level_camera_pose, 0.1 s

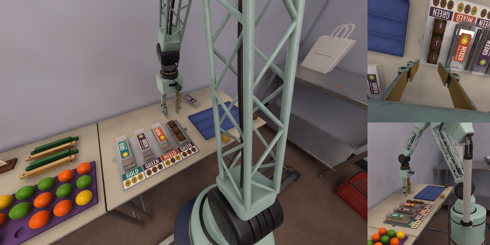R -75 517 592, -1 100 -2, -84 -2 -54, 68. Base. Head -30 46. Camera 1493, 0 72 69, 100 0 0
R481629398499600498416498446068 B500500500 E500500

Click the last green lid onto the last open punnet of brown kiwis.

R488629410500600500417500445068
